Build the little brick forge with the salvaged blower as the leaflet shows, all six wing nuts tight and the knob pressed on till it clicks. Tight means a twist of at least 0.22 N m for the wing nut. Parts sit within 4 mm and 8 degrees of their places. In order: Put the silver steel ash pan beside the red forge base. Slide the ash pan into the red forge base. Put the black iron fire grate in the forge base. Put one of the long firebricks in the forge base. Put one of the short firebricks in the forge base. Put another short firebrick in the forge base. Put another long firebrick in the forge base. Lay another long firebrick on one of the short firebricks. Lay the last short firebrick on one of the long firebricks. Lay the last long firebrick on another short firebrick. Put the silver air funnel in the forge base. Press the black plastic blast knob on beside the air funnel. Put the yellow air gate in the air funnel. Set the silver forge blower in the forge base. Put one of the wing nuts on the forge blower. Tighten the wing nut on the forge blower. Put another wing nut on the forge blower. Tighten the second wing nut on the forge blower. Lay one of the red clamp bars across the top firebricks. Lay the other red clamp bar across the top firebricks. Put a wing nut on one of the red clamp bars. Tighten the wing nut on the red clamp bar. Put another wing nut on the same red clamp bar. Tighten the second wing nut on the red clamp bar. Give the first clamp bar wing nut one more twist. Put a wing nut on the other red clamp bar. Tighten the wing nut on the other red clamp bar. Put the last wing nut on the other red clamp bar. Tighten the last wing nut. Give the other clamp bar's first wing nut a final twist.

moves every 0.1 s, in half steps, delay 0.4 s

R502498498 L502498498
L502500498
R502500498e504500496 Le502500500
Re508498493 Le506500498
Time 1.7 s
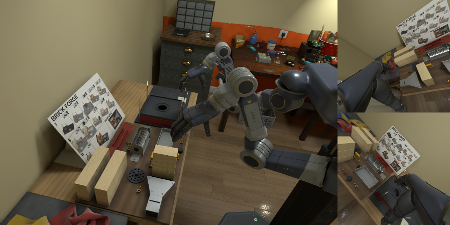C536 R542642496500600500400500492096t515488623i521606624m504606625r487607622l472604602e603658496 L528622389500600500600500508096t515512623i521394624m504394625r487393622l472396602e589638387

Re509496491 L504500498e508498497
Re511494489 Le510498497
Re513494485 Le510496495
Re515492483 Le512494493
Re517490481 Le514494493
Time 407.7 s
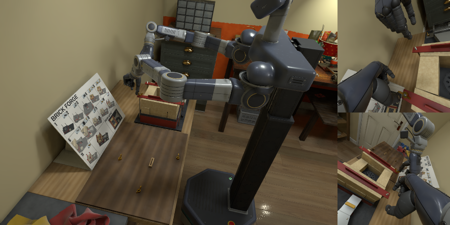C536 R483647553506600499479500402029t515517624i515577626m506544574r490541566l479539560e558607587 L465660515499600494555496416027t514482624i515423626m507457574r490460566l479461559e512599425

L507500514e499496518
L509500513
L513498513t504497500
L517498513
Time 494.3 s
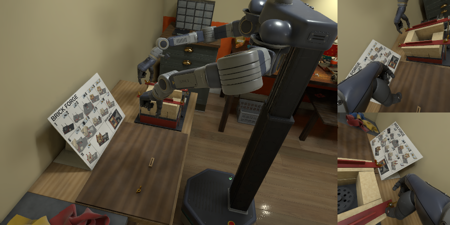C536 R478660542500600496416498446033t514512625i515577626m506543574r490540566l478539560e571599588 L494644447500600500561500421028t514483624i515423625m506457574r490460566l479461559e546554368

R489498491t503507500
R487498493t502507499
R486498497t501508499
R486498501t499507499
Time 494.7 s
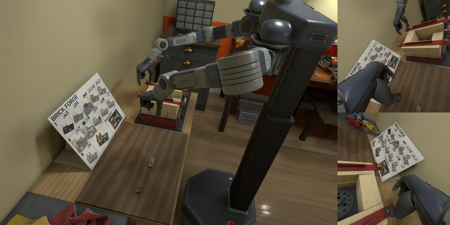C536 R477660539501600496416498446032t516513625i515577626m506543574r490540566l478539560e569599587 L494644447500600500561500421028t514483624i515423625m506457574r490460566l479461559e546554368

R488498507t498506499
R491498509t497505499
R491498513t496504499
R493498513t495502500
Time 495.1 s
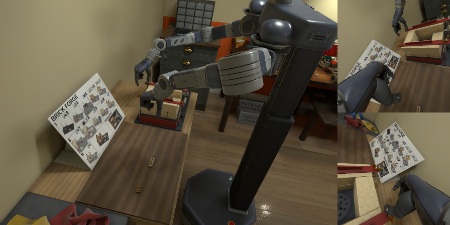C536 R474661538501600495416498446029t519516624i515577626m506543574r490540566l478539560e566599585 L494644447500600500561500421028t514483624i515423625m506457574r490460566l479461559e546554368

R497500514t495501500
R499500516t494500500
R503500518t494499500
R507500518t494498500
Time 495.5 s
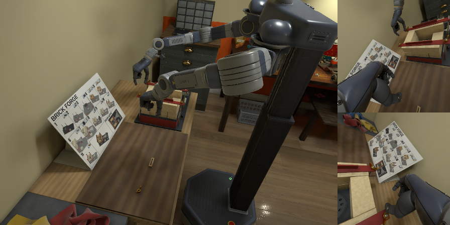C536 R471660540500600495416498446025t519520624i515577626m506543574r490540566l478539560e565599584 L494644446500600500561500421028t514483624i515423625m506457574r490460566l479461559e546554368

R511500517t495496500
R513502517e507496508
R515502513t496494501
R519502511t497493501
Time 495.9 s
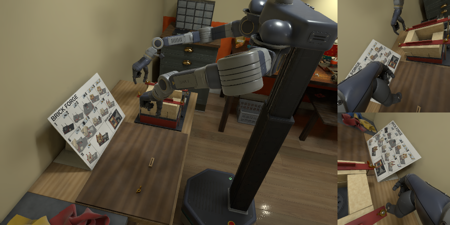C536 R471660543500600495416498446023t516522624i515577626m506543574r490540566l478539560e565599584 L494644446500600500561500421028t514483624i515423625m506457574r490460566l479461559e546554368

R521502509t498492501
R520502505t500492500
R520502499t501492500
R520502497t502493500
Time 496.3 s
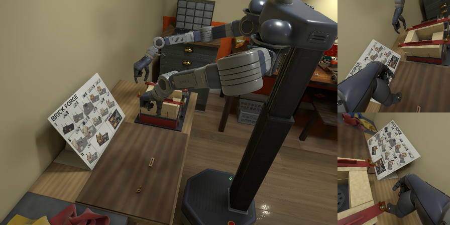C536 R472660545500600495416498446024t513521624i515577626m506543574r490540566l478539560e567599586 L494644446500600500561500421028t514483624i515423625m506457574r490460566l479461559e546554368

R519502491t503494500
R517500489t504496500
R513498487t505497500
R509498485t506499501
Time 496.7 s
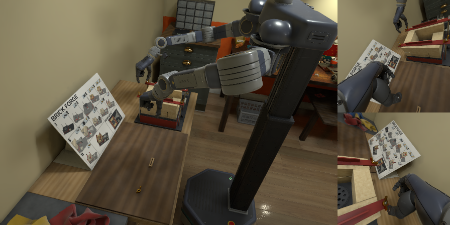C536 R475660546500600496416498446029t511516624i515577626m506543574r490540566l478539560e569599587 L494644447500600500561500421028t514483624i515423625m506457574r490460566l479461559e546554368

hold
R504500494t506502501
Rt505503500
Rt505504500
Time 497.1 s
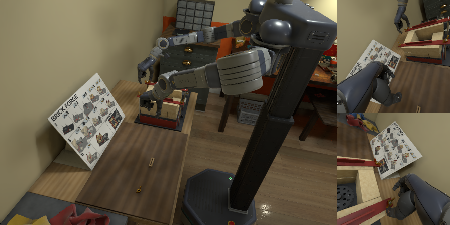C536 R478661544500600496416498446033t512512624i515577626m506543574r490540566l478539560e571600588 L494644447500600500561500421028t514483624i515423625m506457574r490460566l479461559e546554368

R502498498t504505500
Rt503505500
hold
Rt502505499
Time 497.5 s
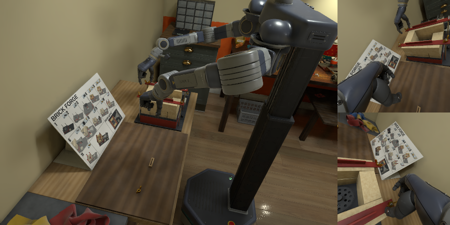C536 R478661543500600496416498446033t515513625i515577626m506543574r490540566l478539560e571600588 L494644447500600500561500421028t514483624i515423625m506457574r490460566l479461559e546554368

Rt502505499
Rt502505499
Rt501505500
Rt501505500
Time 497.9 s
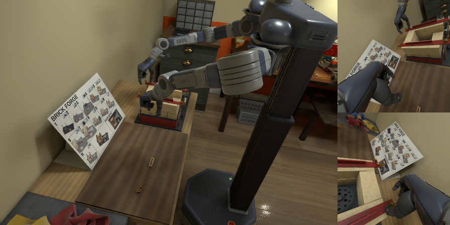C536 R478661543500600496416498446031t516514625i515577626m506543574r490540566l478539560e571600588 L494644447500600500561500421028t514483624i515423625m506457574r490460566l479461559e546554368

R502494500
R504488506t500506499
R507476510
R506464506
